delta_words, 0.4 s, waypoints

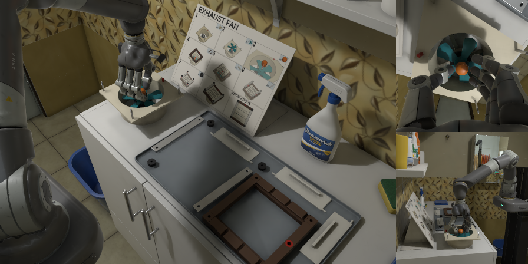R -205 718 920, -3 100 -7, -46 -7 -88, 39, tips 0 -32 176, 30 30 178, 0 30 178, -30 30 178. Camera 809, -1 71 70, 100 2 0

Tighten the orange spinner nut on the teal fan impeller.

R left 1 up 3 ccw 21 open 1t500499500i500500500m500500500r500500500
